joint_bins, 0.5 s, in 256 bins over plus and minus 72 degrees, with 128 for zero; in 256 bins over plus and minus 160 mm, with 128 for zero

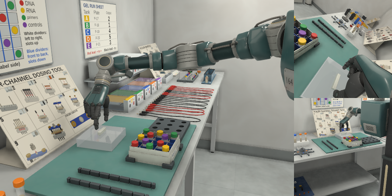R joints 70 41 -68 47 109 -77 -78, 650 -265 89, 0 1 -100, 23 97 0, 43, tips 15 7 124, 15 86 125, 6 44 74, -10 40 66, -21 40 59. Torso joints 695. Camera 420 603 439, 6 -96 -28, -100 -6 -2

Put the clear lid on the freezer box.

128 127 128 125 128 128 127 114 128 128 128 128 128 128 128 128 128 128 128 128 128 128 128 128
